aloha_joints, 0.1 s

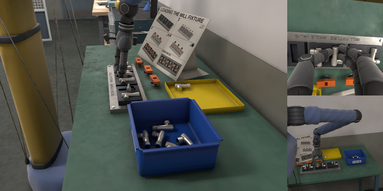R joints 75 58 -115 128 -67 -21 59, 406 -305 64, -15 2 -99, -14 99 4, 16, tips 0 -19 177, 15 20 178, -15 19 178. Torso joints 938. Base. Camera 485 -1255 456, 2 88 -47, 100 -2 0
[1.308, 1.009, -2.004, 2.243, -1.161, -0.360, 1.026, 0.11, 0.000, -0.019, 0.177, 0.015, 0.020, 0.178, -0.015, 0.019, 0.178, 0.938, 0.000, 0.000, 0.000]

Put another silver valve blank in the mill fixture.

[1.319, 1.013, -1.998, 2.252, -1.172, -0.351, 1.032, 0.15, 0.000, -0.023, 0.176, 0.015, 0.023, 0.177, -0.015, 0.022, 0.177, 0.937, 0.000, 0.000, 0.000]
